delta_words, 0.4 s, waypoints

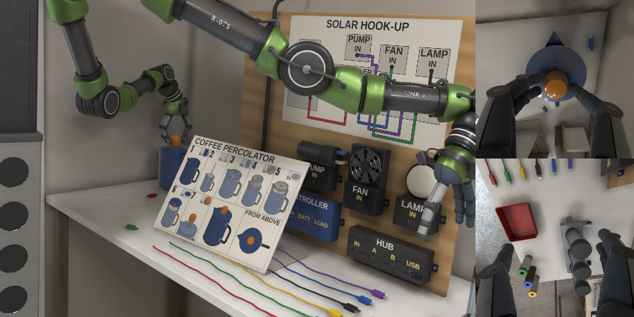R 419 318 988, 0 100 2, 79 -1 62, 126, tips 0 -75 146, 12 74 147, -12 74 147. L -202 374 1956, -1 100 -1, 84 1 55, 41, tips 0 30 146, 12 -28 147, -12 -28 146. Base. Camera 1382, 2 22 98, 100 -7 0

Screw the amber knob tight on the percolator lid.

R away 2 tipaway 0t500500500i500500500m500500500 L right 1 away 1 tipaway 1 ccw 8 tipright 1 close 10t500497500i500507500m500508500 B500500500
